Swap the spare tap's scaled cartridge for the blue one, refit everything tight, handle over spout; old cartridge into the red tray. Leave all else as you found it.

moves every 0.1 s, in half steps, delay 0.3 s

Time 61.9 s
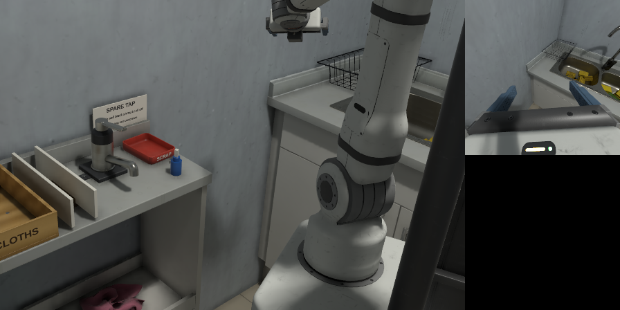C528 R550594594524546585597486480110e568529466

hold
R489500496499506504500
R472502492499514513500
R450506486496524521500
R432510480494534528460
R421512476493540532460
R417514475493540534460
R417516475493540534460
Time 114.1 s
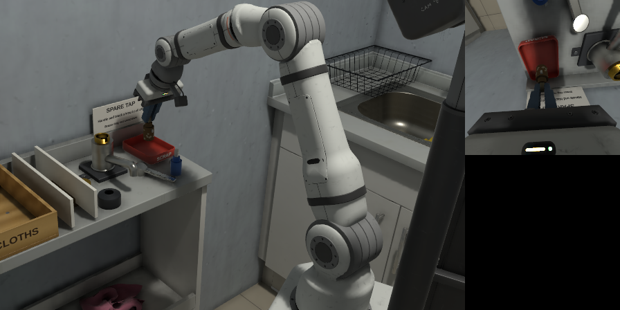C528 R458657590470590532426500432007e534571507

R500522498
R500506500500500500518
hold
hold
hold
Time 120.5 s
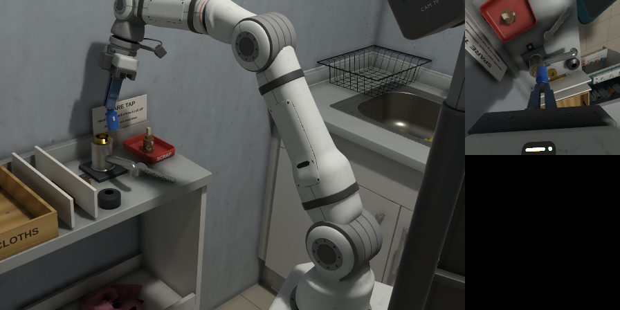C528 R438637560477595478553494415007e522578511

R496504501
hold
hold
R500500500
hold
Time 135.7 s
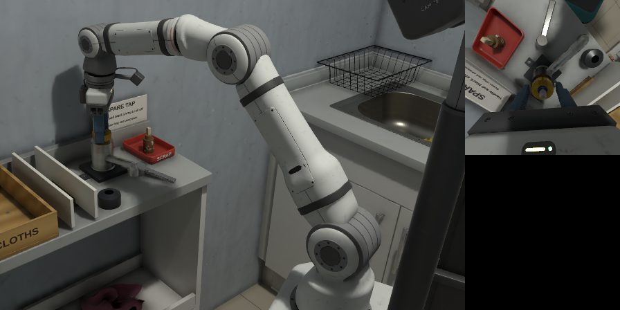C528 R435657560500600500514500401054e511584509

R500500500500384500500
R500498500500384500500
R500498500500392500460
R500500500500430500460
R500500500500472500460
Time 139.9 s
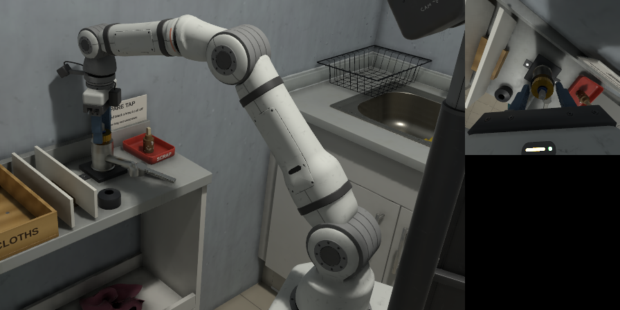C528 R435657560500600500512500599054e510584509

R500498500498384500500
R500500500498384500500
R500500498500384500500
R500500500500384500500
R500500500500384500500
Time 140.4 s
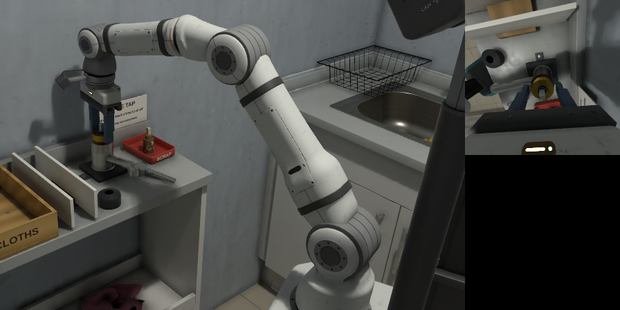C528 R435657560500600500428500569054e510584509

R500500500498386500500
R500498500498386500500
R500498500500384500500
R502500500500384500500
R502500500500384500500
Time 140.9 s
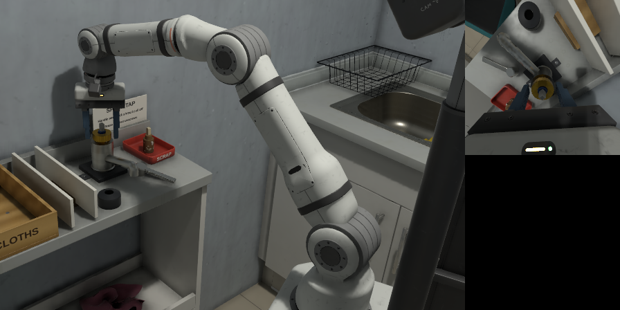C528 R435657560500600500404500474054e510584509

R500500500500384500500
R500498500500384500500
R500498500500386500500
R500500500500386500500
R500500500500384500500
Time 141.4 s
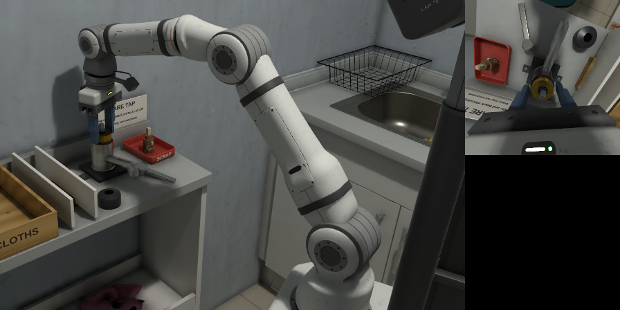C528 R435657560500600500473500404054e511584509

R500500500500384500500
R500498500500384500500
R500498500500384500500
R500500500500384500500
R502500500500392500500
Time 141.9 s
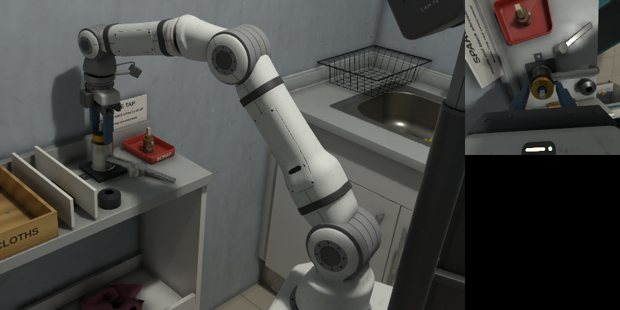C528 R435657560500600500569500427054e511584509

R502500500500430498500
hold
R498500500500496500500
R500500500500500500460
R502500500500500500460
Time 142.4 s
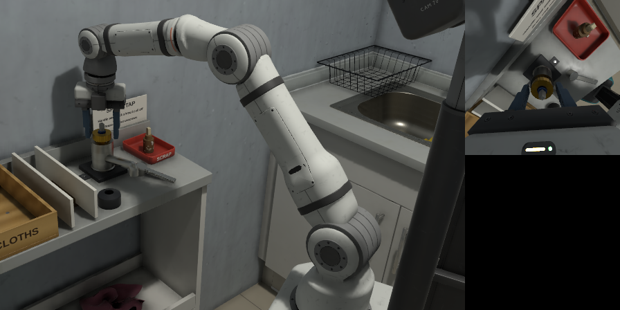C528 R435657560500600500600500510054e511584509

R500500500500500500460
R500498500500500500460
R500498500500500500460
R500498500500500500490
R500498500500508500490
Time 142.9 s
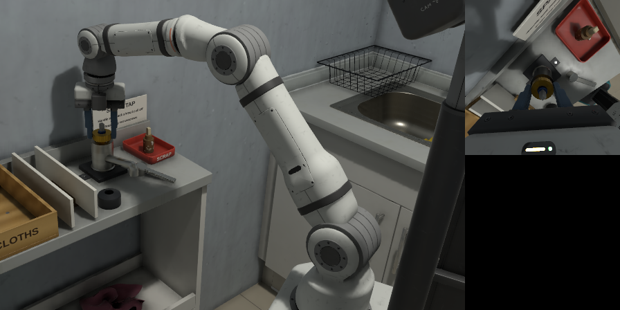C528 R435657560500600500599500512044e510584509

R500498500500546500490
R500498500500588500500
R500498500500612500500
R502498500500616500500
R502500500500616500500
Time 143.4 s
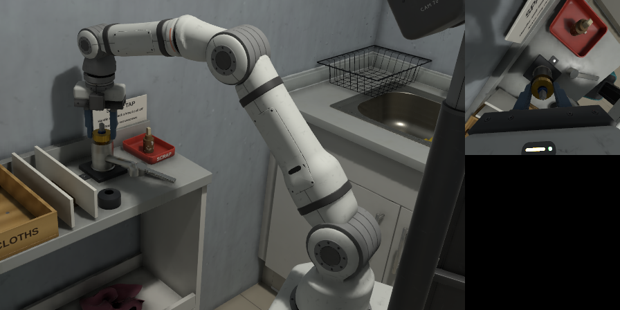C528 R435657560500600500600500491043e510584509

R502500500502616500500
R502500500502616500500
R502500500502614500500
R502500500502614500500
R502500500502616500500
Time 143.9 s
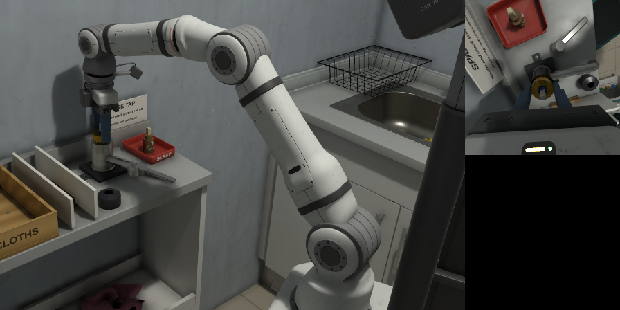C528 R435657560500600500544500410043e510584509

R502500500502616500500
R502500500502616498500
R502500500502616498500
R502500500502616498500
R502500500502616498500
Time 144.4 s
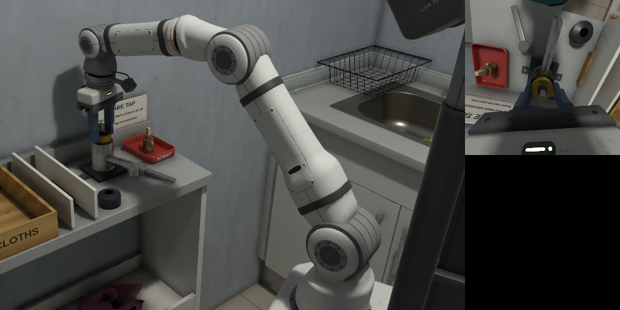C528 R435657560499600499446499416043e511584509

R502500500502616498500
R502500500502616498500
R502500500502616498500
R502500500500616498500
R502500500500616498500
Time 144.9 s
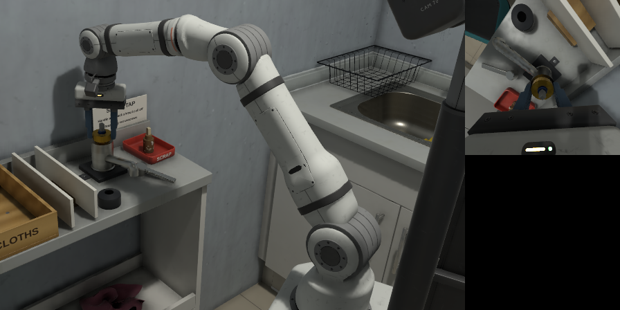C528 R435657560499600500400499504043e511584509

R502500500500616498500
R502500500500616498500
R500500500498614498500
R500500500498608498511
R500500500498570500500
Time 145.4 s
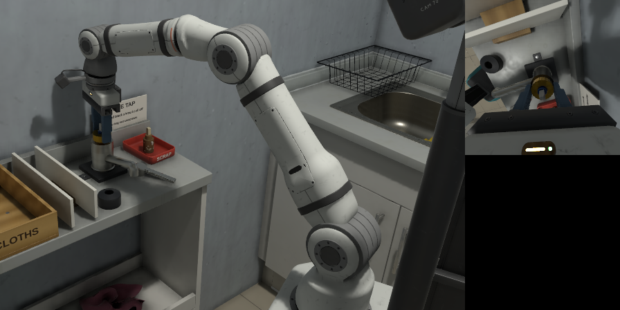C528 R435657560499600501452499588043e511584509

R500500500498528500500
hold
hold
hold
R502498500500454500500
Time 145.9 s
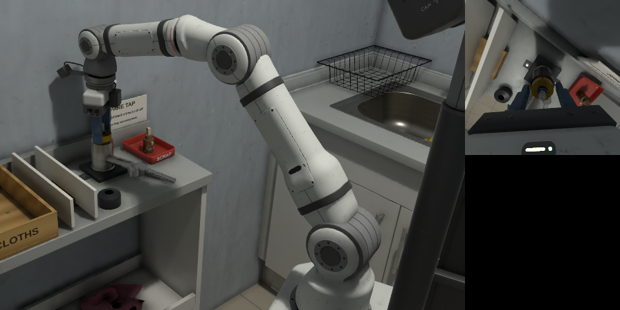C528 R435657560500600500512500599054e511584509

R502498500500408500500
R500500498500386500500
R500500498500386500500
R500500500500384500500
R500498500500384500500
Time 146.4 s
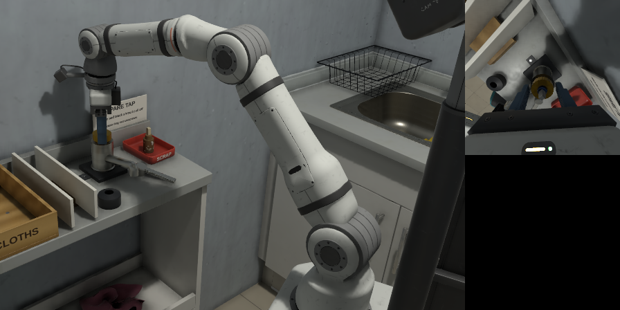C528 R435657560500600500471500596054e511584509

R500498500500384500500
R500500500500384500500
R500500500498384498500
R500500500498386498500
R500500500500386500500
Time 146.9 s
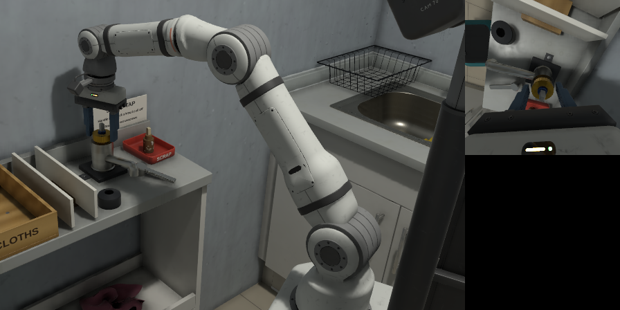C528 R435657560500600500403500524054e511584509

R502500500500384500500
R502498500500384500500
R500500500500384500500
R500500500498384500500
R500498500498384500500
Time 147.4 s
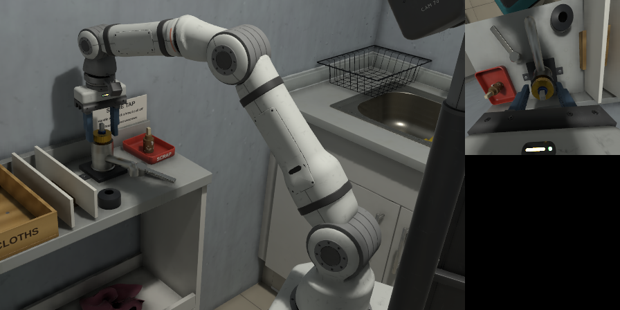C528 R435657560500600500429500429054e510584509

R500500500500386500500
R502500500500386500500
R500500500500384500500
R500500500500384500500
R500498500500384500500
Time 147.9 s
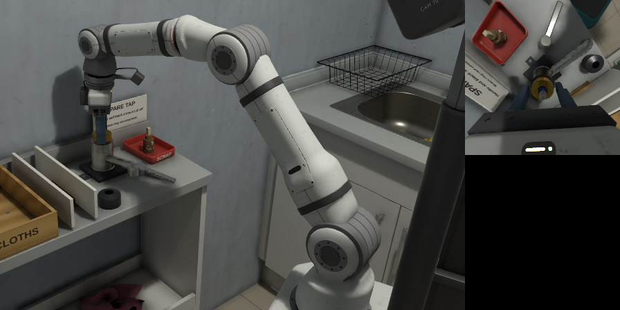C528 R435657560500600500524500403054e511584509

R500498500500384500500
R500500500500384500500
R502500500500392500500
R502498500500430500500
R500498500
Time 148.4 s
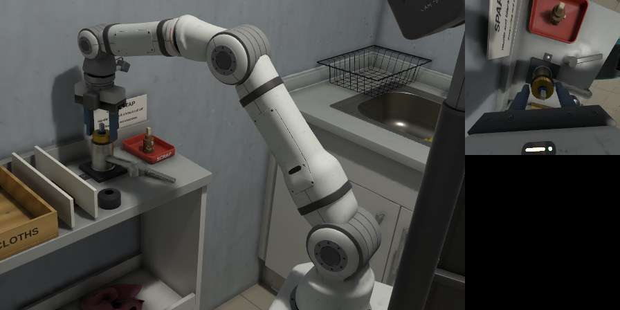C528 R435657560500600500596500471054e510584509

hold
R500500500500500500460
R500500500500500500460
R500500500500500500460
R500500500500500500460
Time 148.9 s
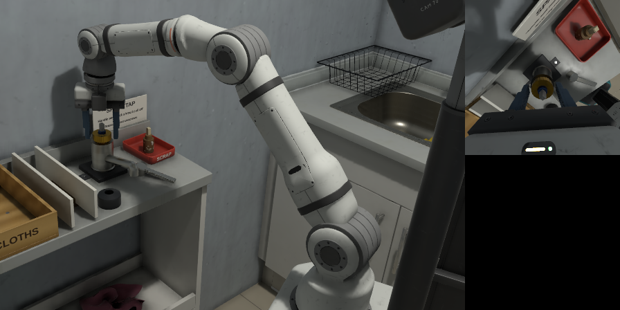C528 R435657560500600500599500512054e511584509

R500500500500500500490
R500500500500500500490
R500500500500500500490
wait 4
R500500500500546500500
R500500500500592500500
R500500500500614500500
R502500500500616500500
